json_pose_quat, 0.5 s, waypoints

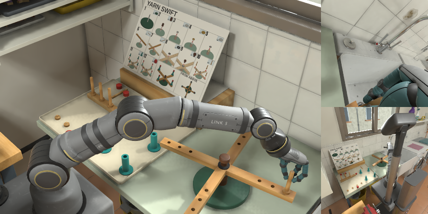R 533 -437 161, 0 -2 -100, 60 -80 2, 5, tips 12 28 105, 18 44 106, 3 47 106. Base. Camera -265 -717 991, 57 56 -61, 70 -72 0
{"arm": {"position": [0.533, -0.437, 0.161], "rotation": [0.011, 0.949, 0.315, -0.004], "gripper": 0.005, "thumb": [0.012, 0.028, 0.105], "index": [0.018, 0.044, 0.106], "middle": [0.003, 0.047, 0.106]}, "base": [0.000, 0.000, 0.000]}

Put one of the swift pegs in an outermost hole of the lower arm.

{"arm": {"position": [0.533, -0.437, 0.162], "gripper": 0.020, "thumb": [0.013, 0.020, 0.105], "index": [0.018, 0.057, 0.106], "middle": [0.003, 0.056, 0.106]}}
